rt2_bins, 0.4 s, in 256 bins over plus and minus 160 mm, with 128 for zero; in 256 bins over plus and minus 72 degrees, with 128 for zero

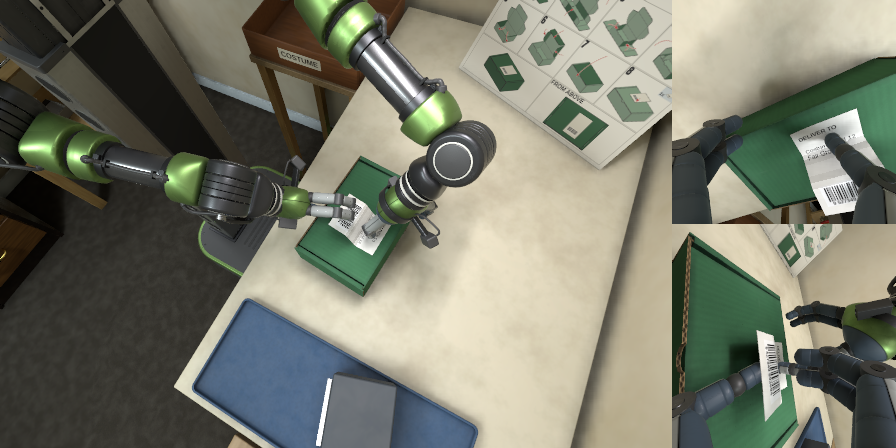R 486 -49 122, 80 44 -41, 49 -10 87, 27, tips 0 -25 129, 12 18 130, -12 19 131. L 568 -16 93, -7 10 -99, -59 -81 -4, 89, tips 0 54 145, 12 -53 146, -12 -53 146. Base. Camera 628 -262 706, -25 28 -93, 87 48 -9

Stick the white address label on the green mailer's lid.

0 112 130 128 128 128 128 205 128 131 128 128 128 128 128 128 128 128 128 128 128 128 128 72 128 128 128 128 128 128 128 128 128 128 128 128
